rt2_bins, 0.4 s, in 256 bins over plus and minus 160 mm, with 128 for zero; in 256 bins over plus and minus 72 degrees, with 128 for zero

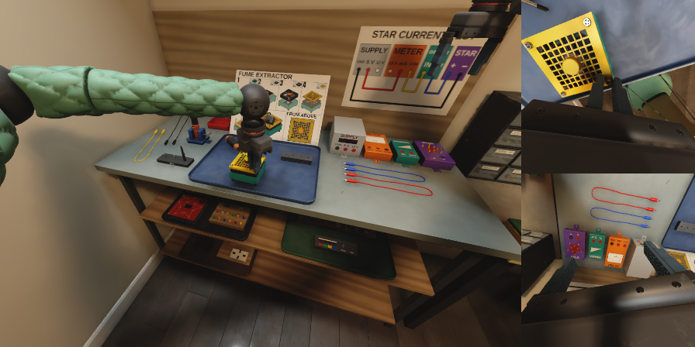R 672 -586 1146, 0 0 -100, 0 100 0, 110. L 660 -48 879, 0 0 -100, -83 -56 0, 14. Camera 147 -13 1261, 78 -8 -62, -11 -99 0

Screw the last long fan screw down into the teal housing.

0 128 128 128 128 128 128 0 128 127 128 128 128 127 221
